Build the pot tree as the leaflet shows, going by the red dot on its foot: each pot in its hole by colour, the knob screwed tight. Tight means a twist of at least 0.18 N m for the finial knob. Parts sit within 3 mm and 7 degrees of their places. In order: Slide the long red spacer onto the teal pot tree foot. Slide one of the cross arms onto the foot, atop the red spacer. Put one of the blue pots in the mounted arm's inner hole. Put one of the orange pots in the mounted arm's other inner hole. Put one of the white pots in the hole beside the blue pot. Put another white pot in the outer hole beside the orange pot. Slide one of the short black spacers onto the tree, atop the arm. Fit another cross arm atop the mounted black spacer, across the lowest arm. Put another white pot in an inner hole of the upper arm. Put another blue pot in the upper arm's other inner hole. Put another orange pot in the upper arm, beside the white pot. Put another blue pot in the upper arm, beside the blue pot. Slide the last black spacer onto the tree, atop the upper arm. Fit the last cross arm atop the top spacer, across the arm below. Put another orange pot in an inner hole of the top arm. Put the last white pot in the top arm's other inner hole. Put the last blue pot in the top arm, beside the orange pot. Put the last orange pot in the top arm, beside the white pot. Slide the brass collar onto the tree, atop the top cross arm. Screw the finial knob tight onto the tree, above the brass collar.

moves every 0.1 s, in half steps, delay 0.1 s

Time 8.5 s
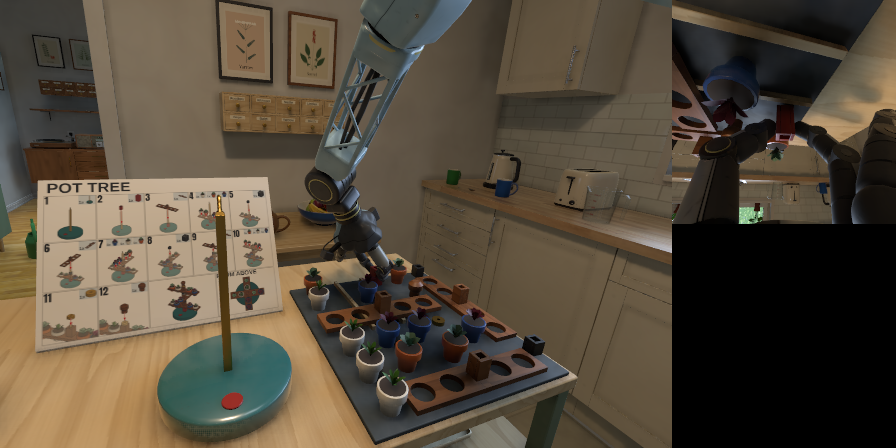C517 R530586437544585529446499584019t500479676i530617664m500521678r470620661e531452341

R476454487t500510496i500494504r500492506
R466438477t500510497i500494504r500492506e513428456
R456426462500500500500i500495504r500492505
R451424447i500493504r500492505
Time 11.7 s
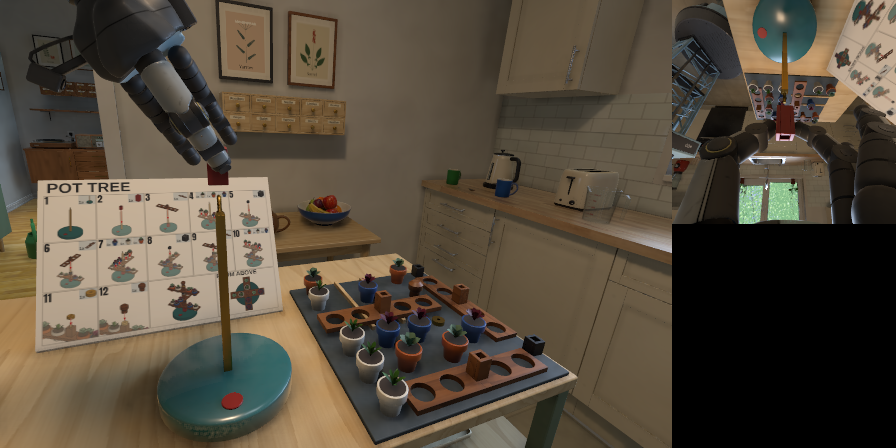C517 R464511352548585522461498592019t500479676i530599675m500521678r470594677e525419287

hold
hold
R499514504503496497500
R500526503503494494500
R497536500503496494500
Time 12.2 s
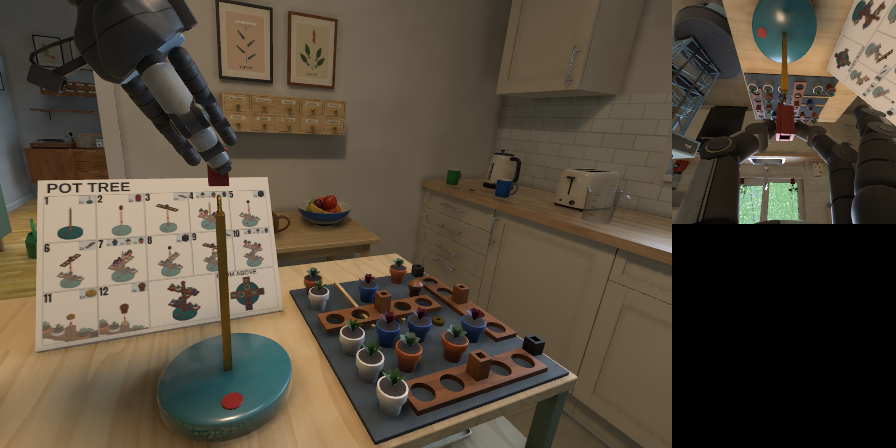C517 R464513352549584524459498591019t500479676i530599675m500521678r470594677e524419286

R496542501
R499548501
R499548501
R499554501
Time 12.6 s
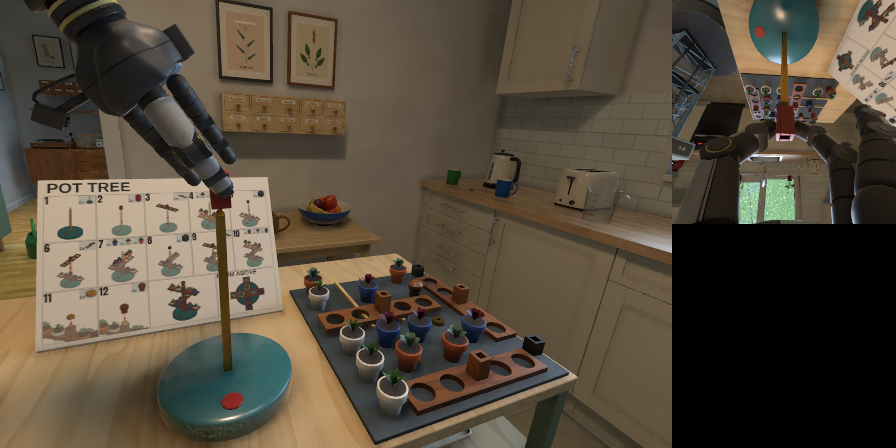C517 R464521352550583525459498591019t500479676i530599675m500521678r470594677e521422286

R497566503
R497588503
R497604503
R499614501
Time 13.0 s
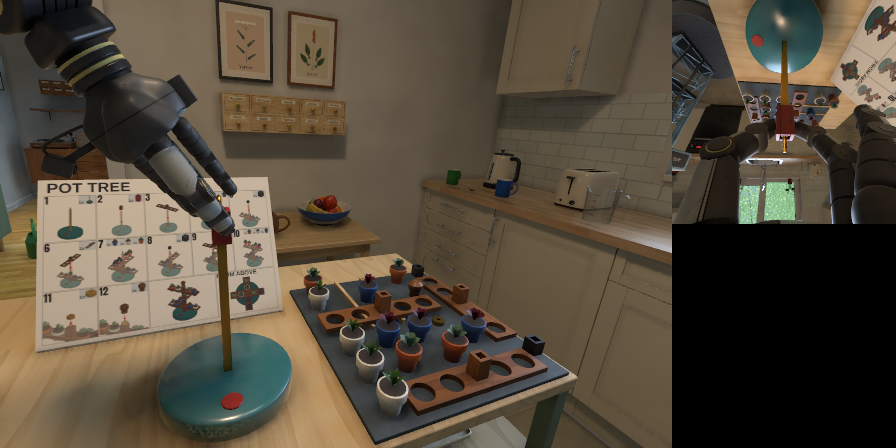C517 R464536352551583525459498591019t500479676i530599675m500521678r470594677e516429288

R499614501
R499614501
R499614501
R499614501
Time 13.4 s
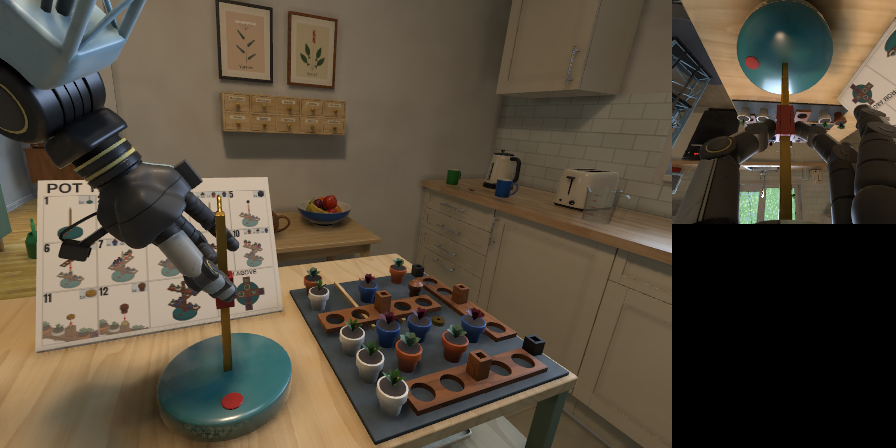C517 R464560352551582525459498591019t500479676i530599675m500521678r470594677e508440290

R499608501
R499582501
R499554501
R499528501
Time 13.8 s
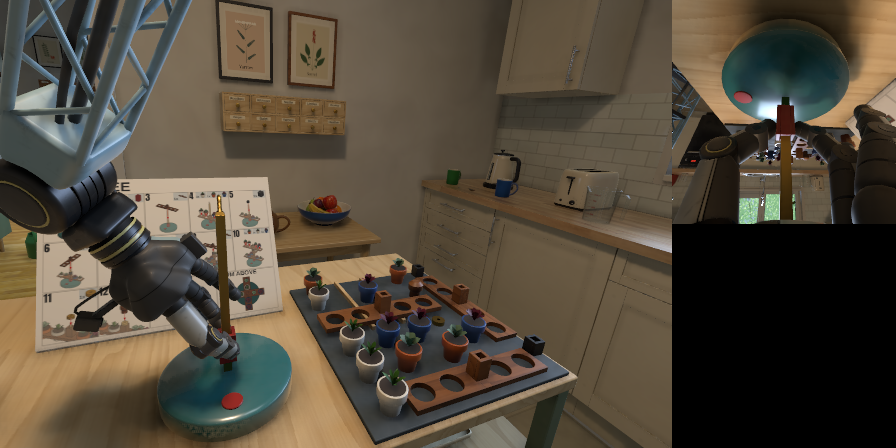C517 R464580352551582525459498591019t500479676i530599675m500521678r470594677e503450291

R499516501
hold
R497506503
hold
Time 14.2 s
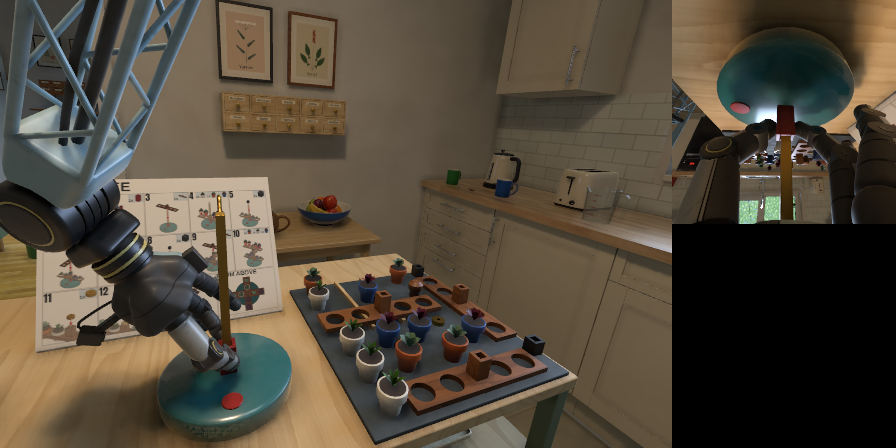C517 R464581352550583525459497591018t500479676i530599675m500521678r470594677e503451291

hold
R499504501
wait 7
Rt500508497i500499500
R499504501499500501500t500504499m500493498
Rt500499500i500501500m500500501
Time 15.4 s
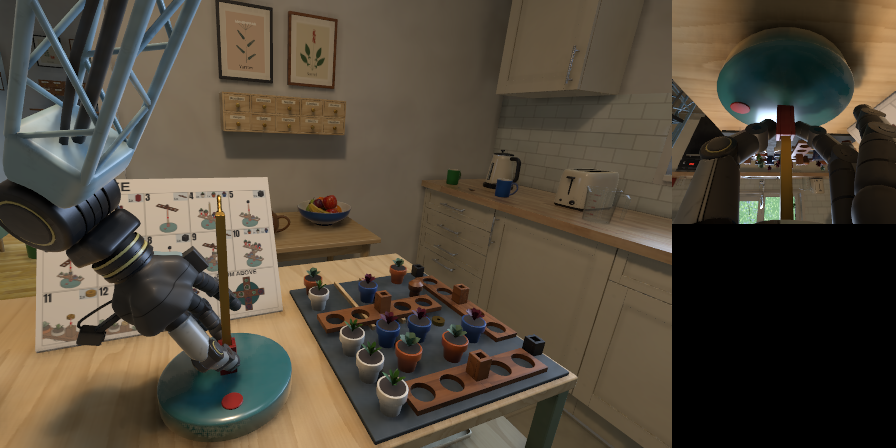C517 R464581352550583525459497591019t500479676i530598675m500521678r470594677e503450291

R497506503499500504500i500501500m500501500
R497506503t500499500
R497500503t500499500m500500499
R493492501t500498500m500501500
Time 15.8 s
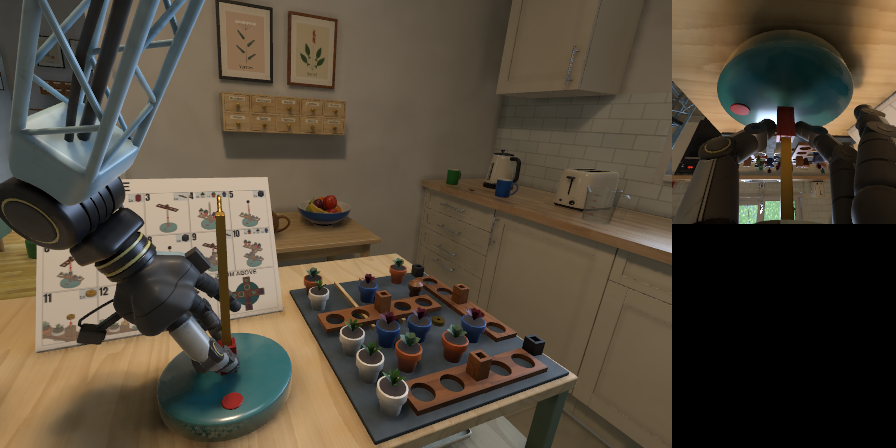C517 R464581351548584525459497591023t500477676i530599675m500523678r470594677e504449292

R482476496t500494500i500503498m500505500r500504498
R470460493t500490500i500513492m500509500r500516491
R456436493t500489500i500515491m500509500r500517491
R450422501i500515490m500505500r500516490
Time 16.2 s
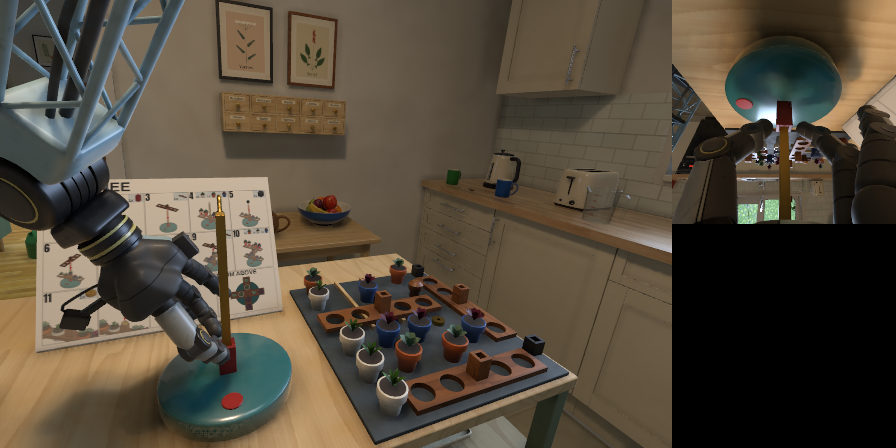C517 R459573350548584525459497591038t500469676i530610669m500531678r470606670e505447290

R455418528i500511491r500514490
R466428559i500506495r500513490
R481442586i500506495r500509493
R495454598i500505496r500506495
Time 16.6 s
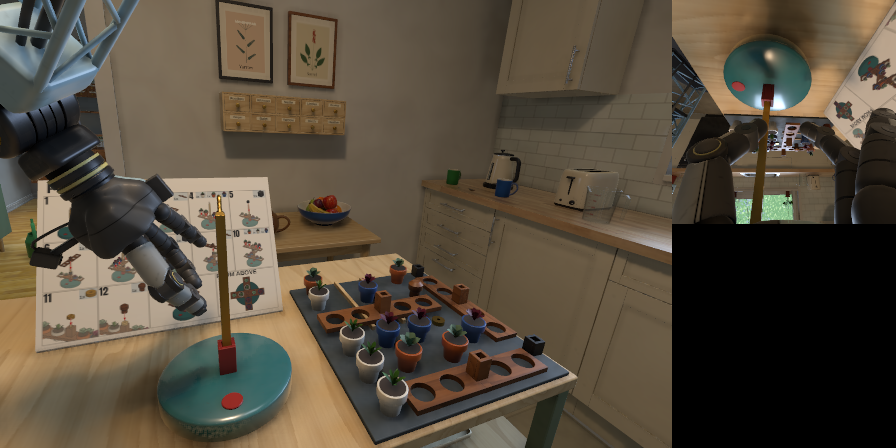C517 R452556360548584525459497591044t500465676i530617664m500532678r470622659e506447295

R514464602497500500500i500505496
R528470602i500505496
R549480595i500505496
R567486580
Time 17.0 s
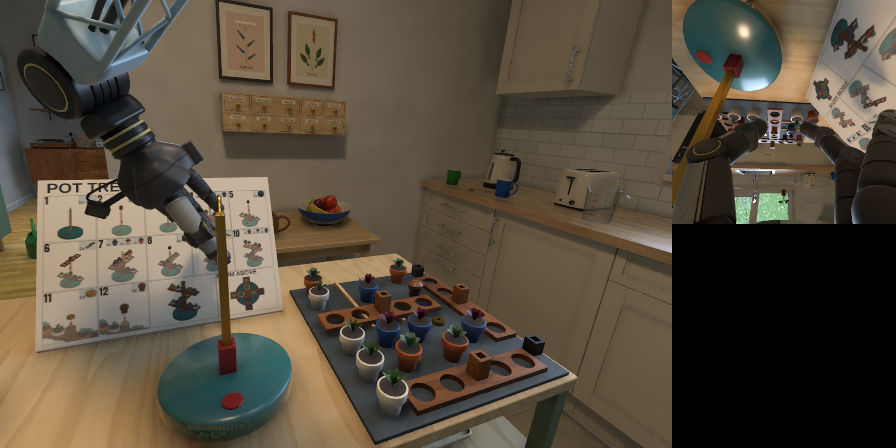C517 R459549382548585523459499591044t500465676i530623659m500532678r470624657e510447306

R585494560
R596498546500502500500
R603506533
R603510525
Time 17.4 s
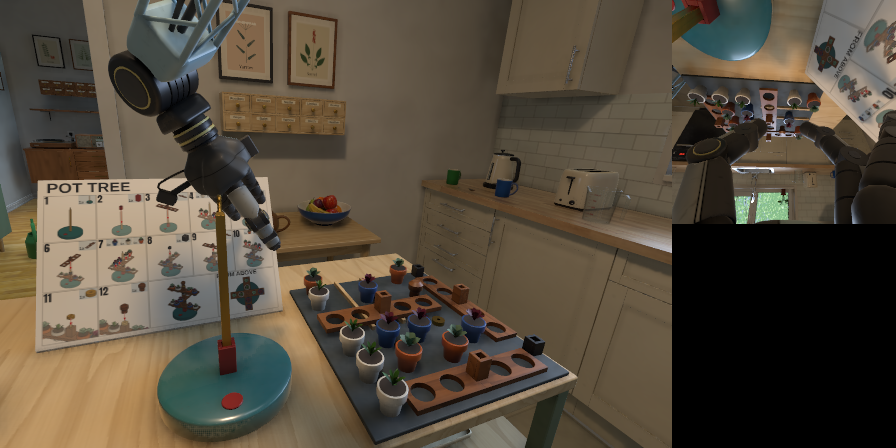C517 R477549390548585523460498591044t500465676i530625657m500532678r470624657e518437309

R605512517
R605514517
R605516520
R603520522
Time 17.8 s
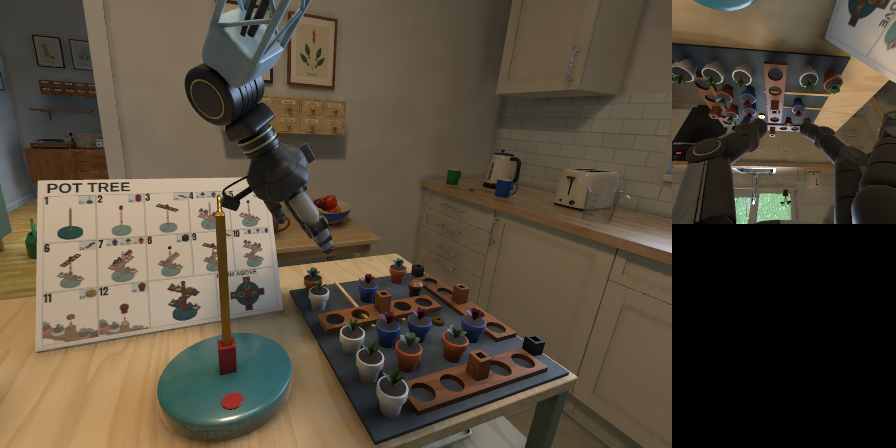C517 R500551393548585523459498591044t500465676i530625657m500532678r470624657e527427309

R602524526
R599530529
R590542532
R578558533
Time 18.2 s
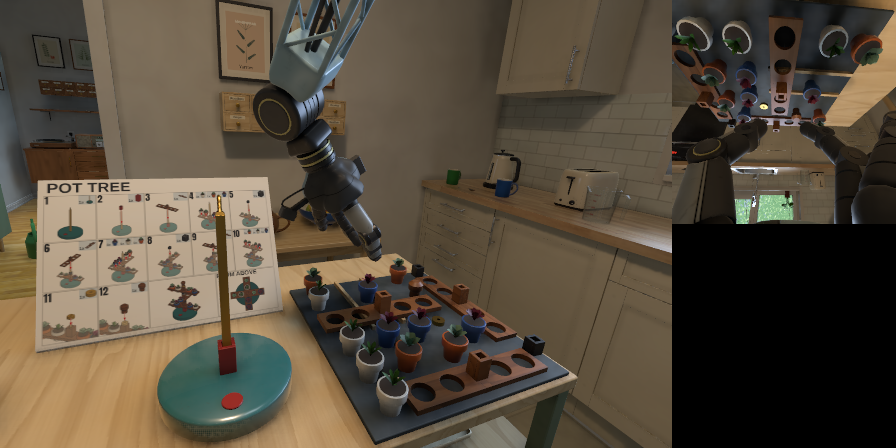C517 R521557398548585523460498591044t500465676i530625657m500532678r470624657e532423313

R552570524499502499500
R525572514
R506560506500500500500
R500544503
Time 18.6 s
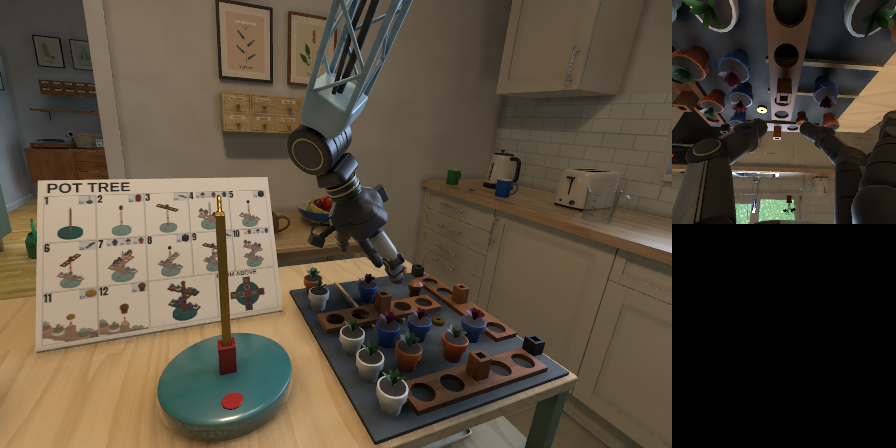C517 R528570401549585522460499592044t500465676i530625657m500532678r470624657e530429318

R499530501
R499518501
R499510501
hold
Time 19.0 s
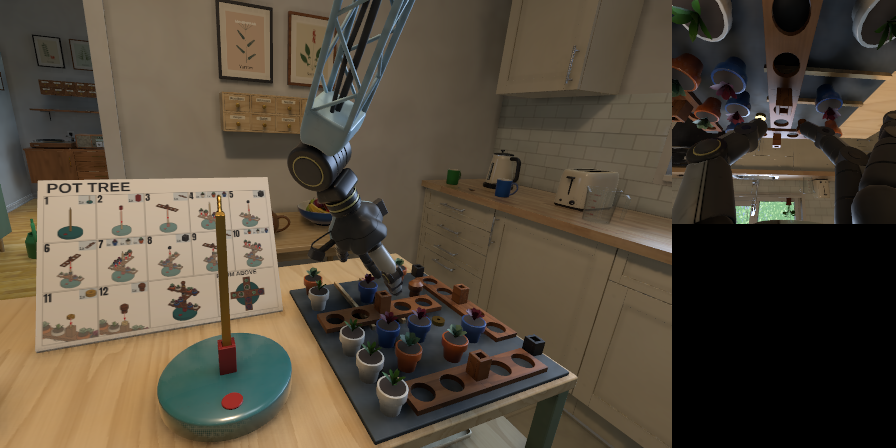C517 R529574401548585522460499592044t500465676i530625657m500532678r470624657e528432319

R499504504
hold
hold
hold
R499528501t500504500m500496500
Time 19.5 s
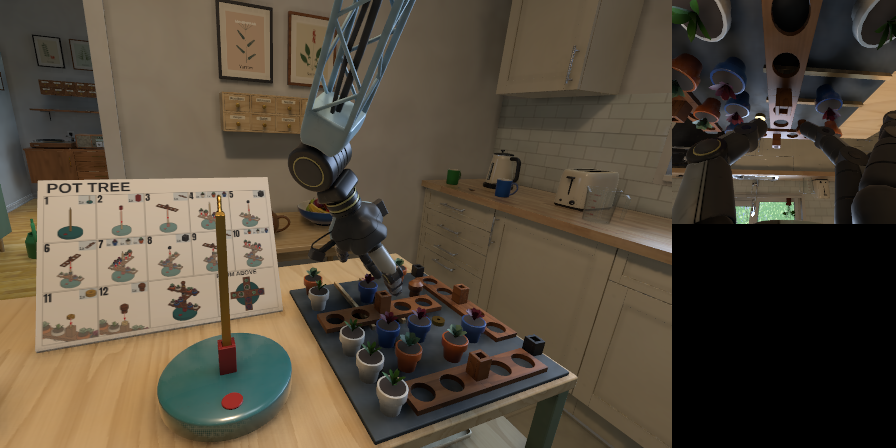C517 R529574401548585522460499592044t500465676i530625657m500532678r470624657e528432319

R497548503t500506500m500494500
R497550503499500499500
R497532503t500506500m500494500
R500520503t500506500m500494500
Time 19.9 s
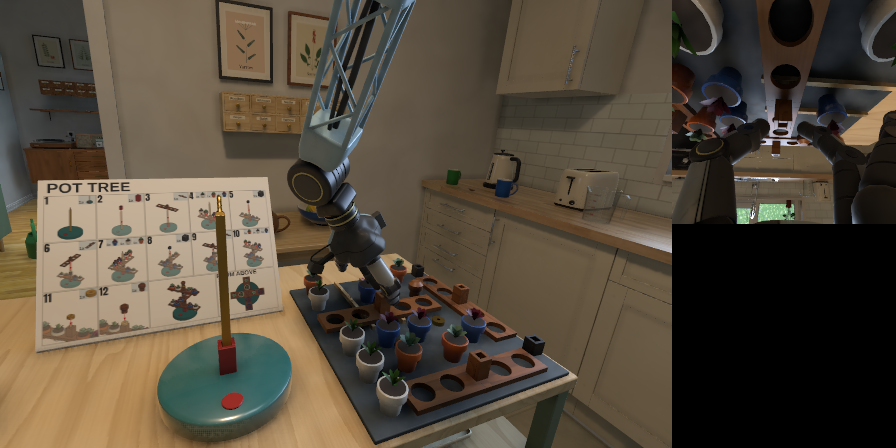C517 R529582401549585521460500592034t500470676i530625657m500527678r470624657e525437322

R497514503t500506500m500494500
R497512503t500506500m500494500
Rt500506500m500494500
Rt500501499m500498499
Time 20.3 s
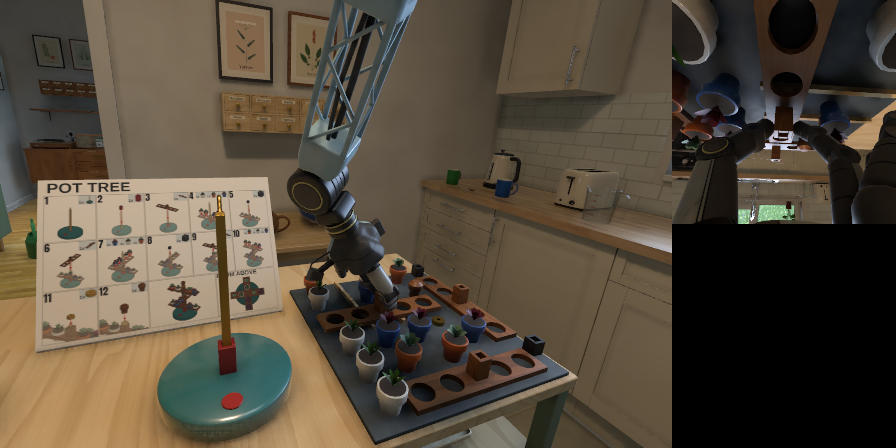C517 R529584401549585522460500592021t500476677i530625657m500521679r470624657e525438322

Rt500506497i500497502m500490496r500498502
R499502504t500512495i500493506m500481492r500494505
R500496503t500516494i500493506m500476490r500493506
R499484501i500492506r500492506
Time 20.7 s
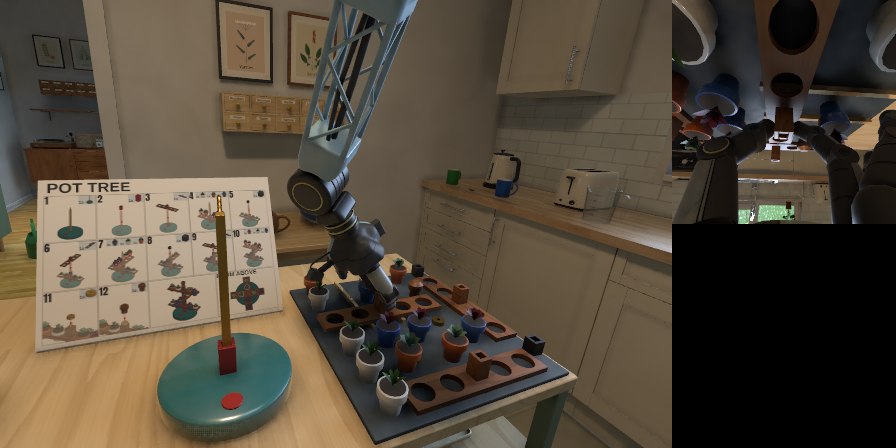C517 R529583401549585522460500592019t500477675i530619661m500519678r470620661e525438322

R499472501i500492506r500492506
R496450501i500492506r500492506
R493430499i500492505r500492505e538432468
R484414490i500492505r500492505
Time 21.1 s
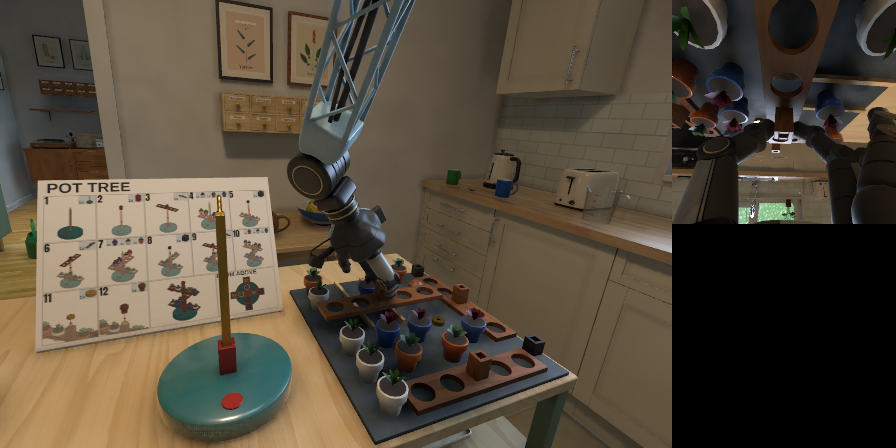C517 R528573401548585522460499592019t500477675i530610668m500519678r470610668e529431319

R476404484i500492505r500492505
R468402479i500492505r500492505
R463404474i500493504r500492504
R459408473i500496502r500493504
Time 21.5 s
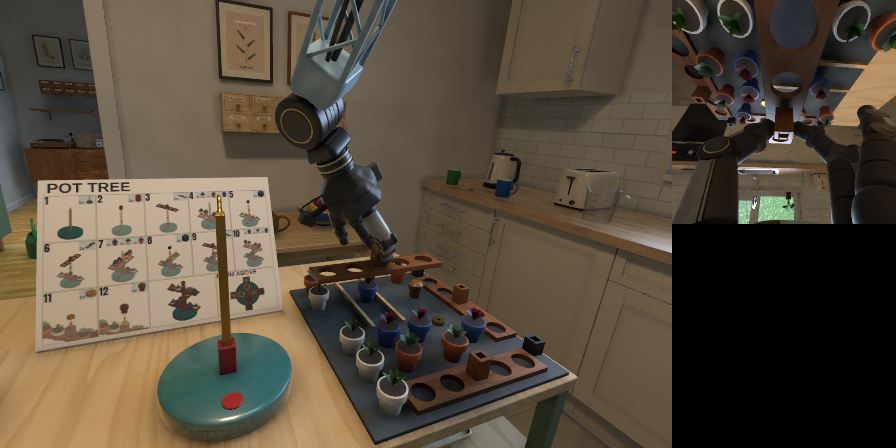C517 R522552396548585522460499592019t500477675i530600674m500519678r470601673e535419311

R455410471r500494503
R451412467i500499500
R451414464
R446416463i500498501
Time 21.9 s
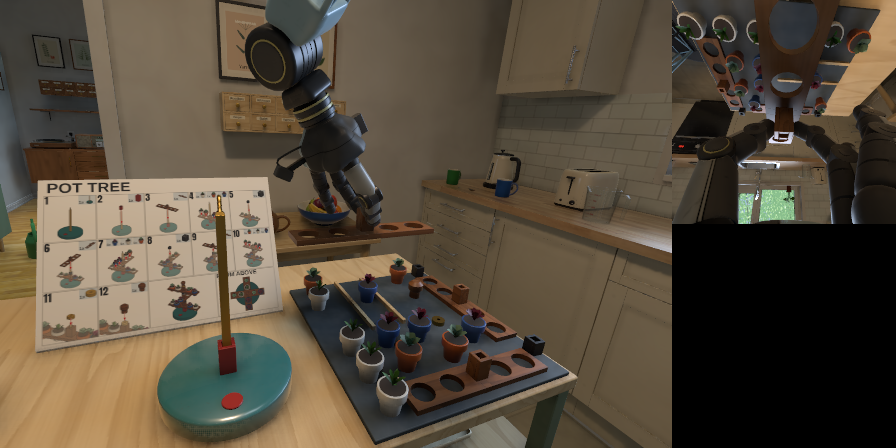C517 R513533389548585522460499592019t500477675i530598675m500519678r470595676e539412303

R445418462i500497501
R441422460
R438426457
R435430454
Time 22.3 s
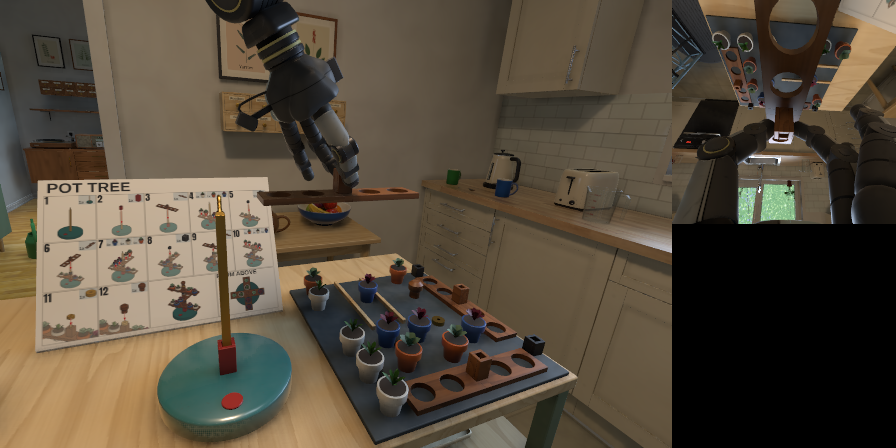C517 R501515380548585522460499592019t500477675i530595676m500519678r470595676e541408296

R434434453
R431438450500500500500
R428444447
R421454443
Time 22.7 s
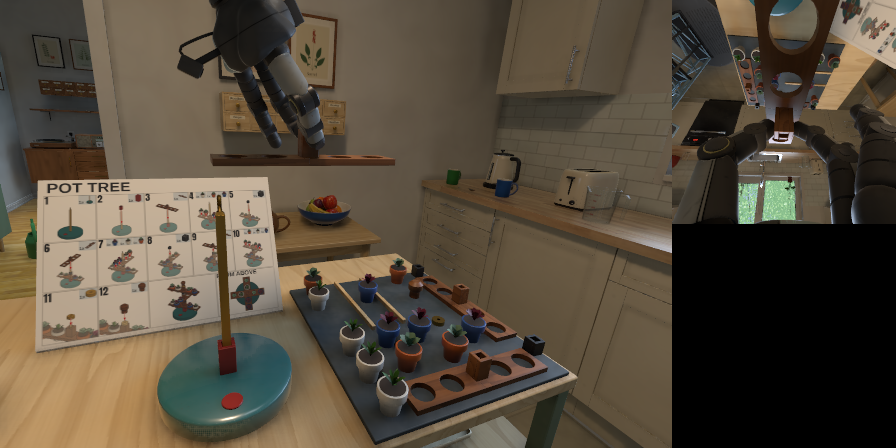C517 R484500368548585522460499592019t500477675i530595676m500519678r470595676e539408291

R417468442
R415492440
R420514442
R437538456
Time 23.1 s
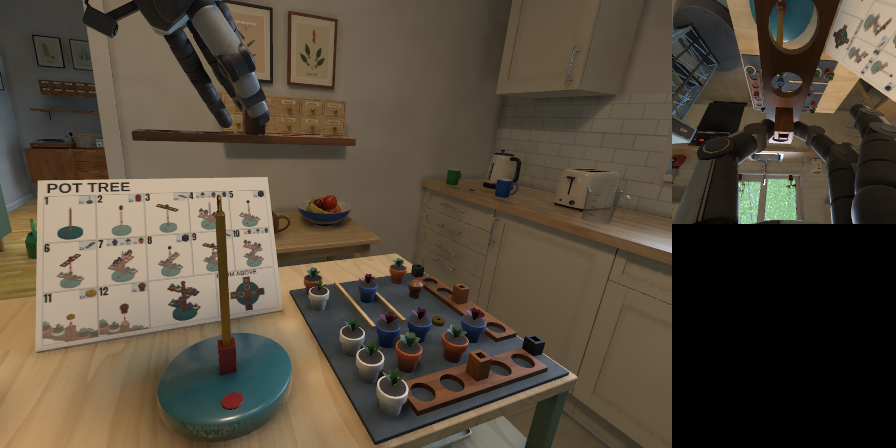C517 R469498356548585522460499592019t500477675i530595676m500519678r470595676e531413287

R459554473
R479556490
R492544500
R497528503
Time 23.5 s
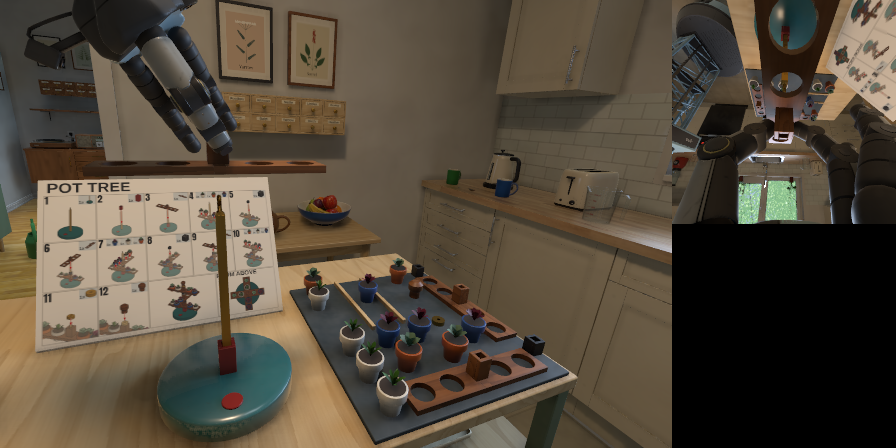C517 R464508352549585522460499592019t500477675i530595676m500519678r470595676e526418287

R500516503
R500508503
R499506501
R497504503
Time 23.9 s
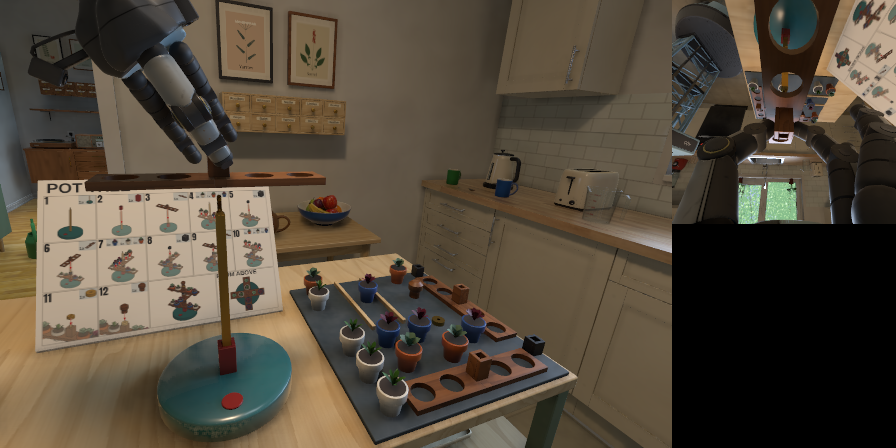C517 R464510352548585522460499592019t500477675i530595676m500519678r470595676e525418287

hold
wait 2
R499512504
R499524504501500501500
R499536504
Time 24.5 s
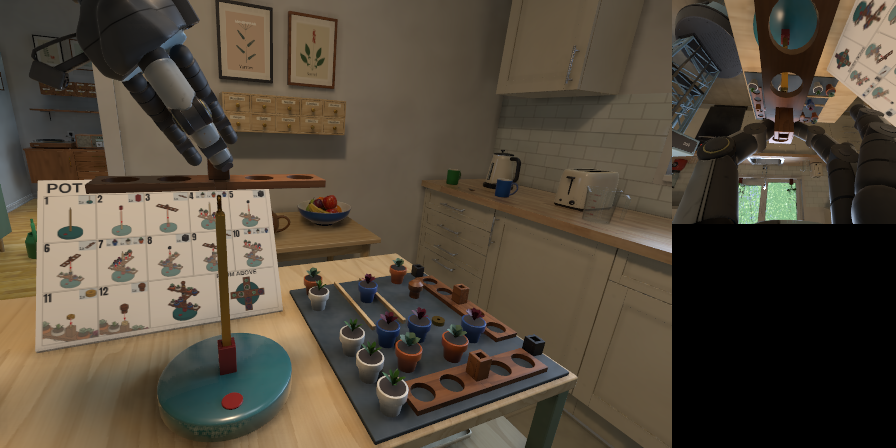C517 R464512353548585522460499592019t500477675i530595676m500519678r470595676e525419287

R497542503
R497546503
R497548503
R499554501
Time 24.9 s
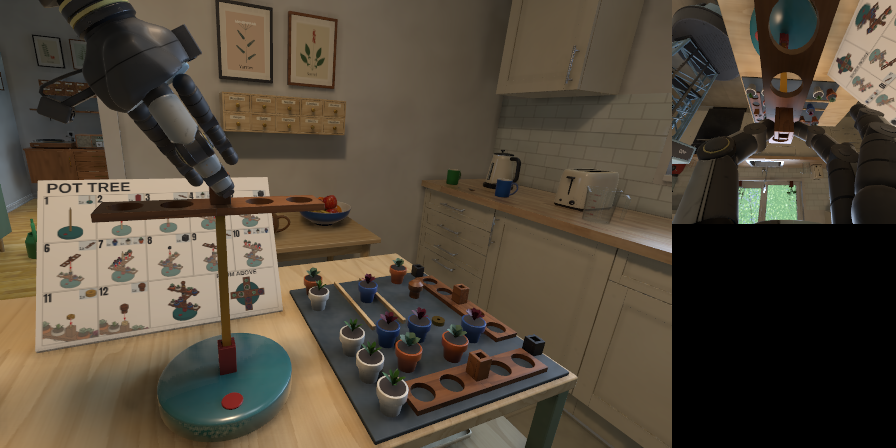C517 R464521353548585522460498592019t500477675i530595676m500519678r470595676e523421288

R497566503
R497588503
R497606503
R497614503
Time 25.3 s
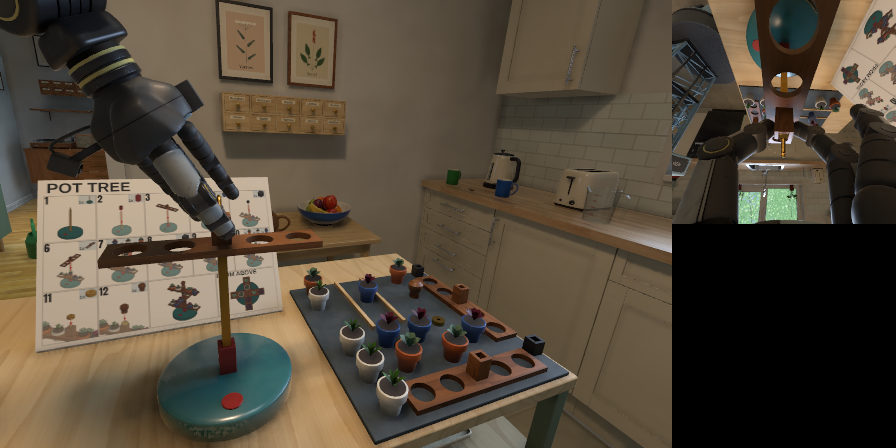C517 R464538352548585522460498592018t500477675i530595676m500519678r470595676e518427289

R499614501
R499616501
R497610503
R497584503
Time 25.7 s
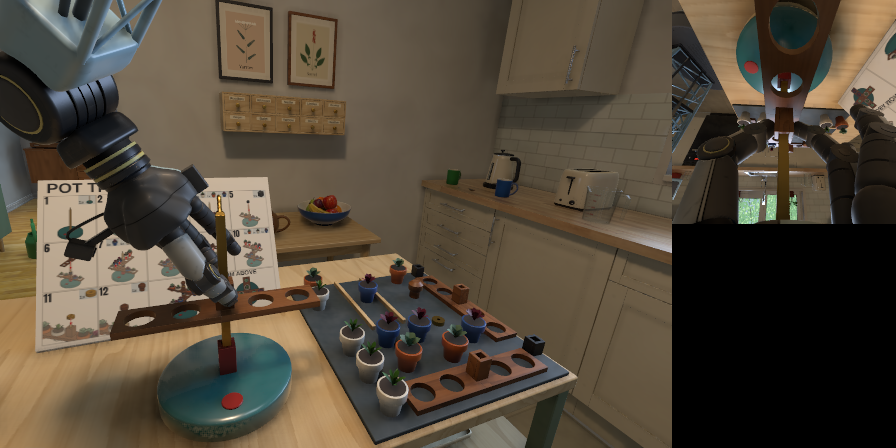C517 R464561352548585522460499592018t500477675i530595676m500519678r470595676e510438291

R497552503
R499526501
R499516501
R497510503
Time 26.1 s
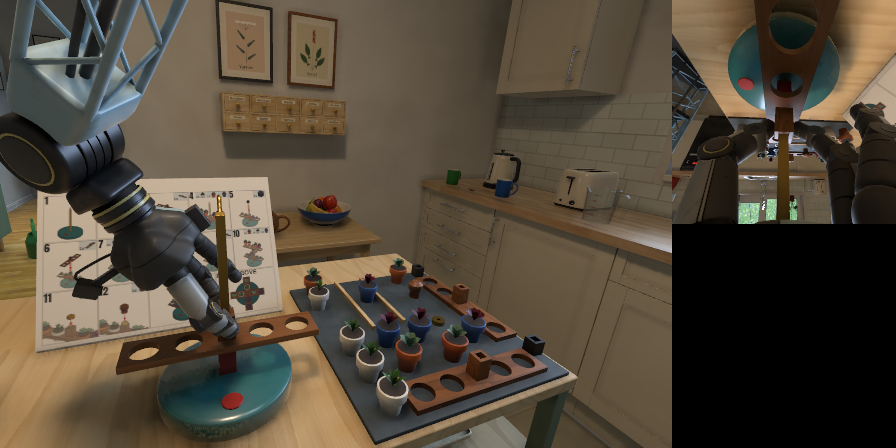C517 R464569352548585523460498592019t500477675i530595676m500519678r470595676e508442292

hold
hold
R500504503499500501500t500511496m500482493
Rt500504499m500494498
R500504503497500503500t500499500m500501500
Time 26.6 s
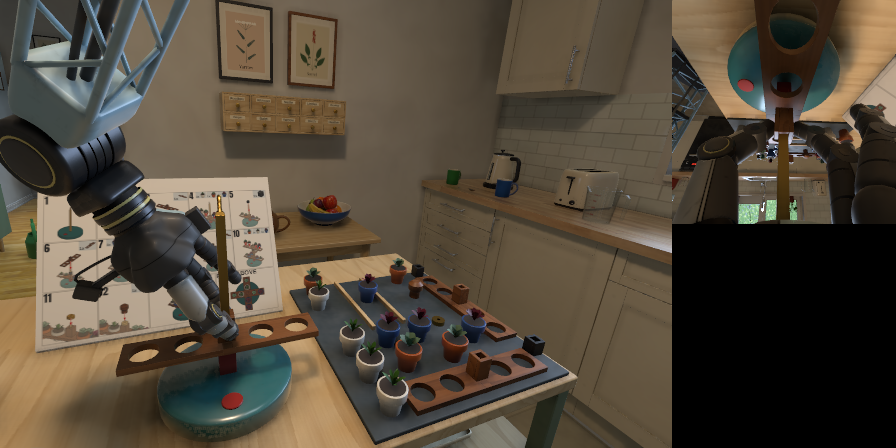C517 R464569352547585522460498592019t500477675i530595676m500519678r470595676e508441292

hold
R499500504t500499500
R497492503t500499500m500500499
R497470503t500497500m500502500
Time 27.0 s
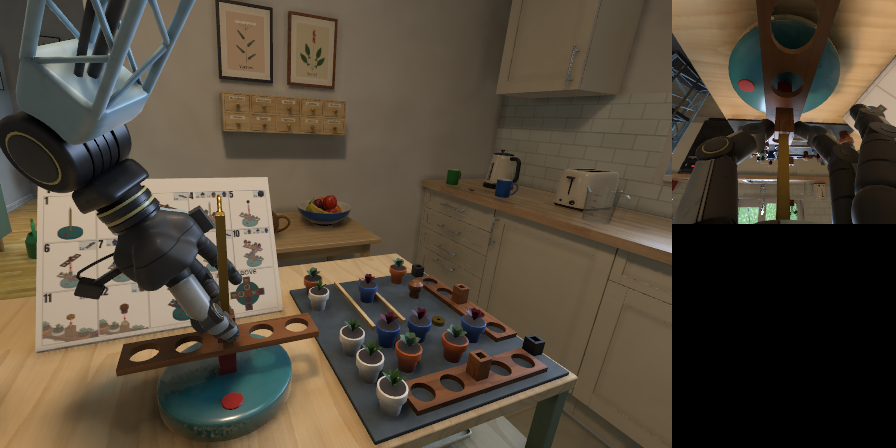C517 R464568352546586521460499592023t500475676i530595676m500521678r470595676e509440292

R500446503t500493500i500510495m500508500r500510495
R501420504500500503500t500489500i500517491m500512500r500517491
R506402506500498503500t500488500i500517490m500512500r500517490
R518394510496494507500t500488500i500516489m500512500r500515490
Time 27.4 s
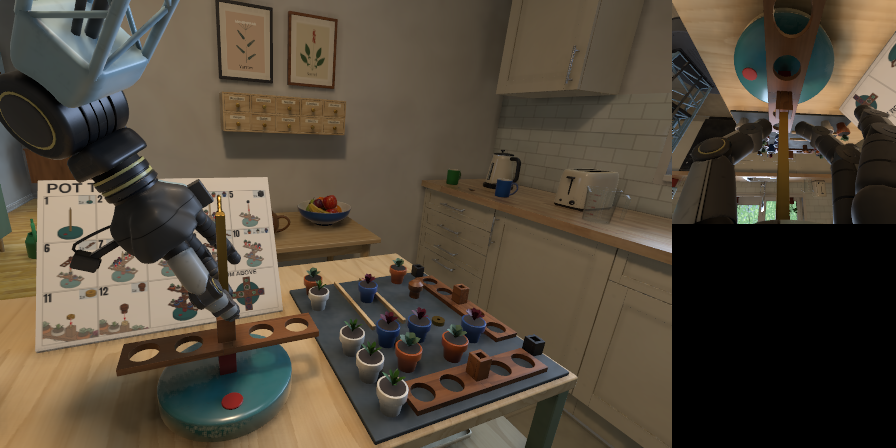C517 R465552353545587522459498591042t500466676i530609669m500532678r470609669e515431291

R537402517493488513500t500488500i500514489m500511500r500512491
R559426529490482518500t500492500i500511492r500511491e609386488
R579450537487480521500t500496500i500507495e619390495
R590482543484478524500r500504496e623404508
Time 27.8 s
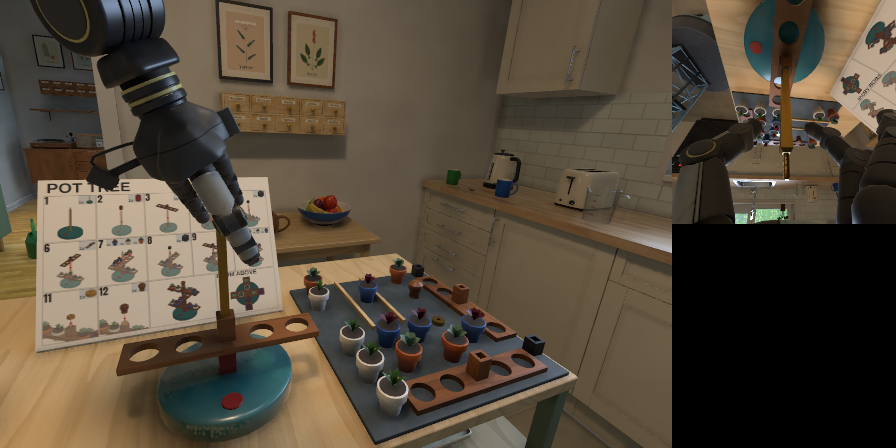C517 R474536356533592521451498587062t500456676i530623658m500541678r470622660e534412291

R596506549483476525500
R597528547483476525500e606438522
R592540544481478524500i500501499e583454516
R585548540482480521500e562470514
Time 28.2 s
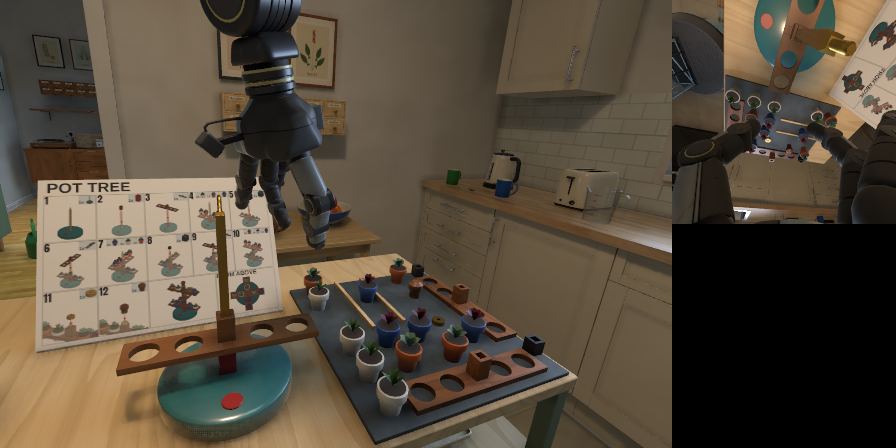C517 R494538365513598514437497577063t500456676i530623658m500542678r470624657e552401298

R578552541483480520500e549480519
R573554540482480518500i500502498e541488527
R572556539482482518500e537496537
R571560537480482517500e531504545
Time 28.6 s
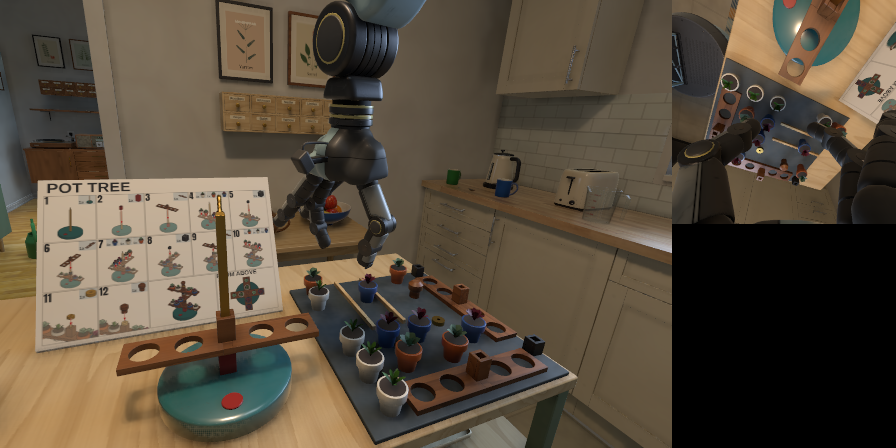C517 R510548372498600502426497567063t500456676i530623658m500542678r470624657e557402306

R571566537480480517500e522514554
R571572537479480515500e514524562
R559574531483486511500e511526559
R544572524490492507500e514522551
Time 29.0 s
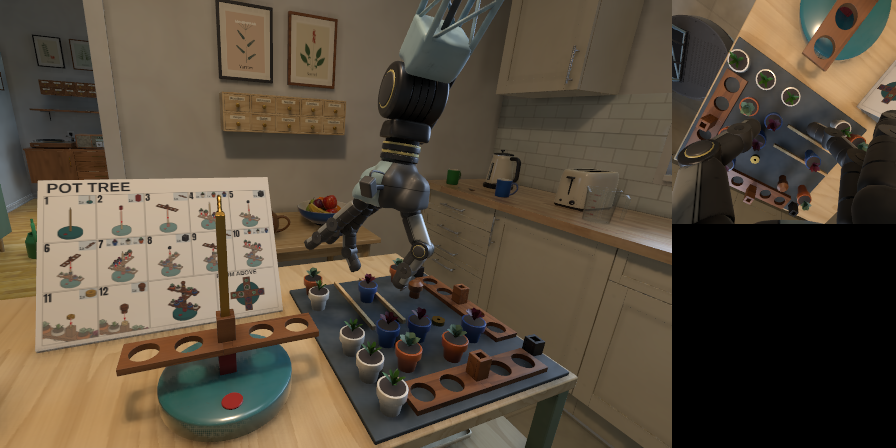C517 R525562379487598487418497557063t500456676i530623659m500542678r470624657e558409321

R525562514e521512535
R511548509e521504521
R503532503
R499520501
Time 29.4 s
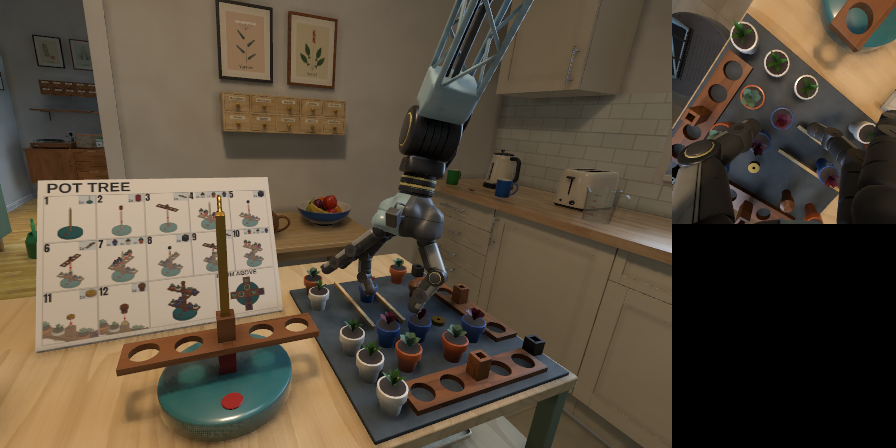C517 R529574381485598484417496555063t500456676i530623659m500542678r470624657e559414330

hold
R500506503
hold
hold
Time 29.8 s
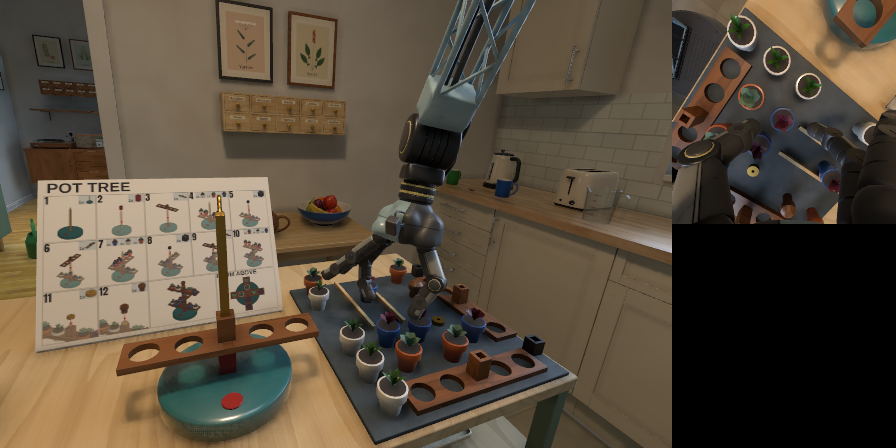C517 R530575381485598484417496555063t500456676i530623659m500542678r470624657e559415330

hold
R497526503t500503500i500502498m500497500
R497548503t500505500m500495500
R497558503
R499548501t500505500m500495500
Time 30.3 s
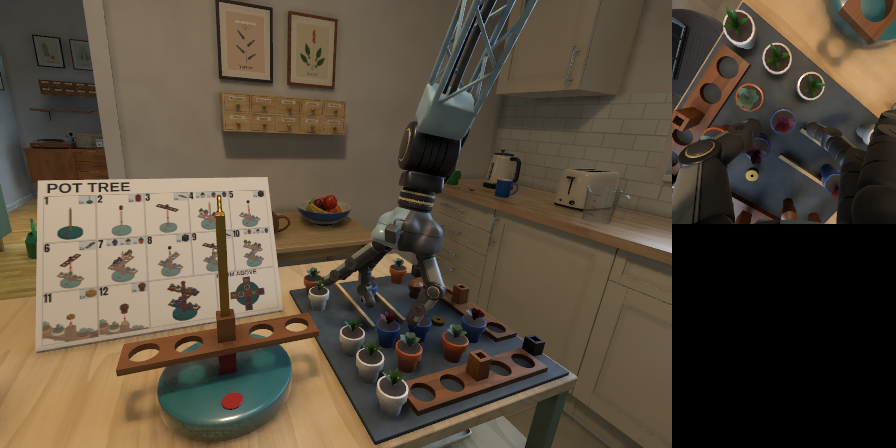C517 R530581381485598484417497555058t500458676i530622659m500539678r470624657e557419335

R499532501t500505500m500495500
R499520501t500505500m500495500
R499510504t500505500m500495500
Rt500505500m500495500
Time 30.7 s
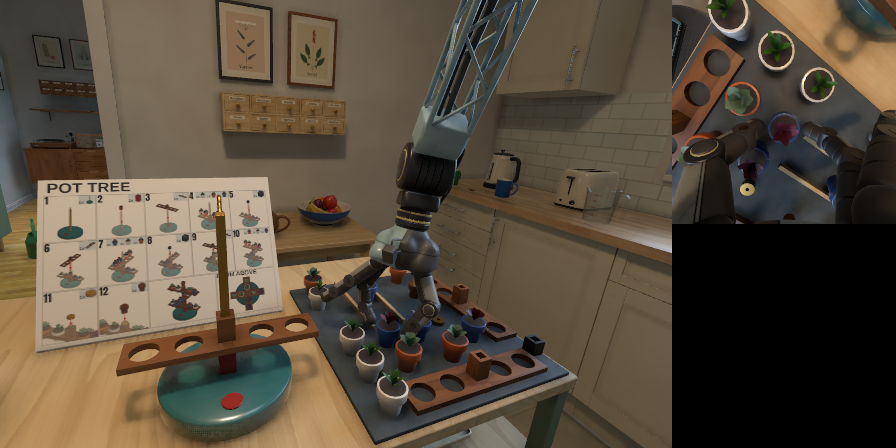C517 R530587381485598484417497555046t500464676i530622659m500533678r470624657e556422337

Rt500505500m500495500
Rt500505500m500495500
R499502501t500501500m500498500
R499498501t500504499i500501499m500493498r500497503
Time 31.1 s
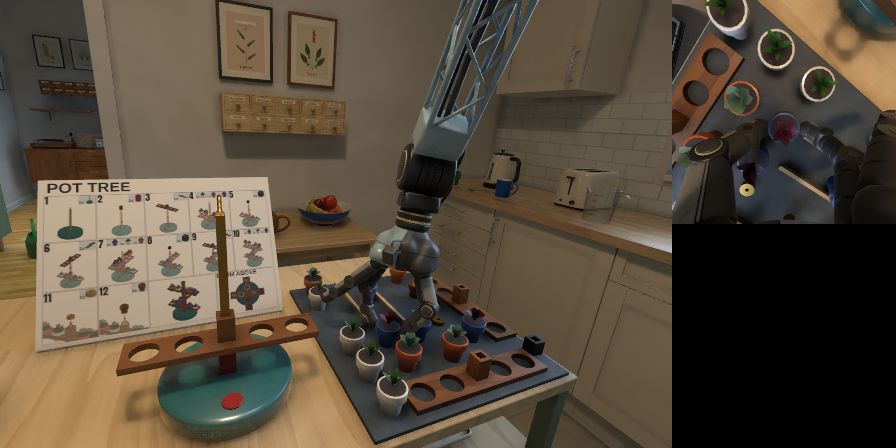C517 R530586381485598484417496555040t500467676i530622659m500531679r470624657e557422337

R499486501t500507497i500497503m500488496r500494505
R496472501t500509497i500493506m500486496r500493506
R490454499t500510497i500491507m500486496r500492506
R480438494500502500500t500509498i500491507r500492506
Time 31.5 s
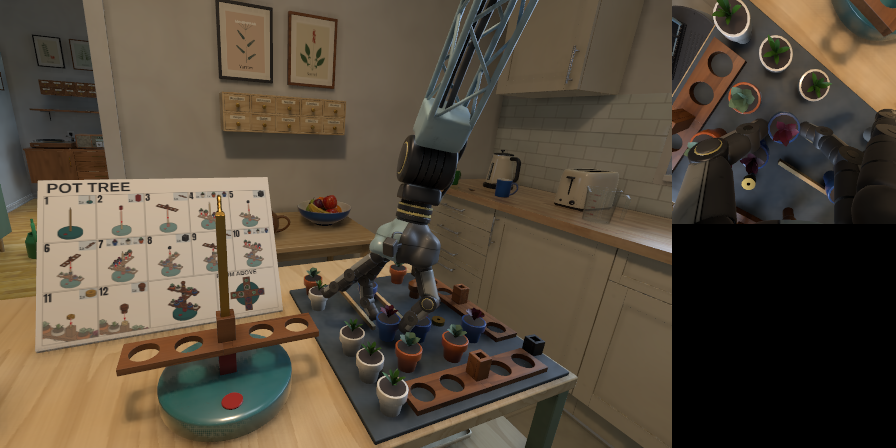C517 R528579381485598485417496555038t500468676i530614666m500529678r470616664e558418334

R459430484500506500500i500493505r500492506e507442428
R438432471500508500500i500495503r500492505e498446421
R421440466499512499500r500492505
R418446466499514499500i500497502r500492505
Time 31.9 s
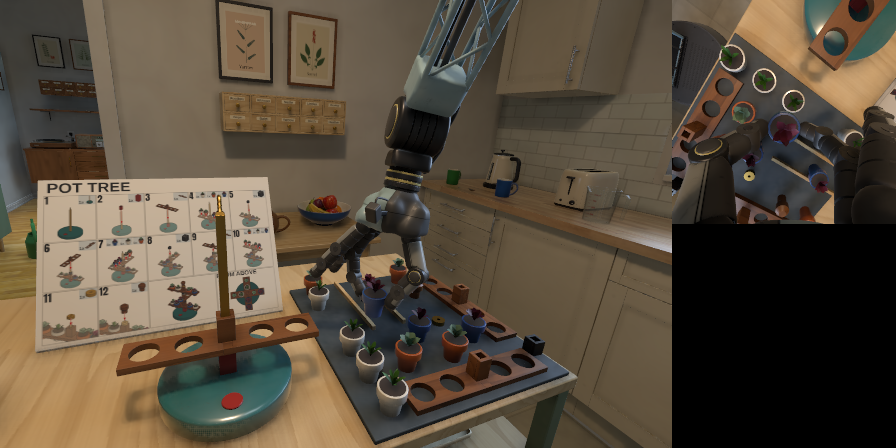C517 R517566376484598486420496560038t500468676i530608670m500529678r470608669e555410321

R414452464500514500500i500494503r500492505
R412458463500514500500r500492504
R410464460500514500500
R407472460499514501500i500495502r500495502
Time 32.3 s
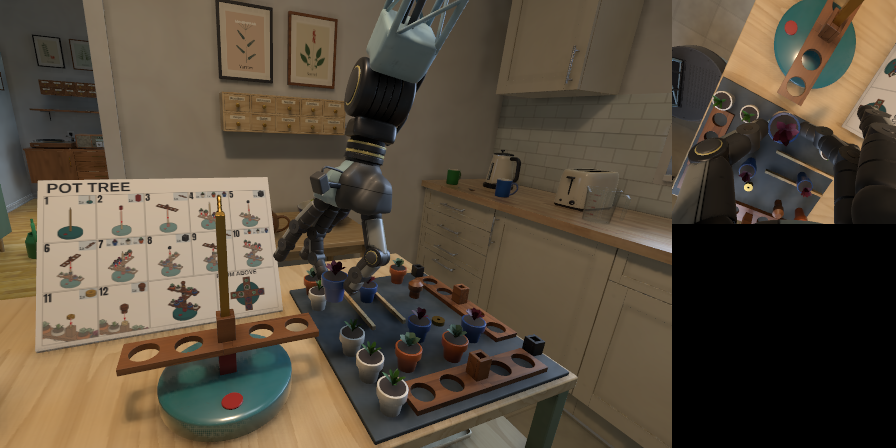C517 R499556368483598488427496568038t500468676i530602673m500529678r470598675e551407310

R405486459499514501500i500495503r500496502e479488445
R407504460500512500500i500494503
R420524467500508500500
R444540477
